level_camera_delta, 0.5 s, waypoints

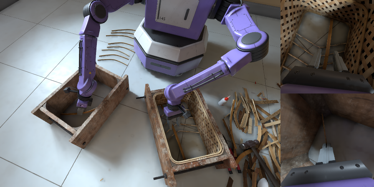R -331 740 315, -39 86 -33, -13 30 95, 2. L 200 718 234, 15 88 -46, -95 0 -31, 40. Camera 792, 2 86 52, 100 -2 0

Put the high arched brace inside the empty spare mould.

R500528500500500500498 L502528494499500501500
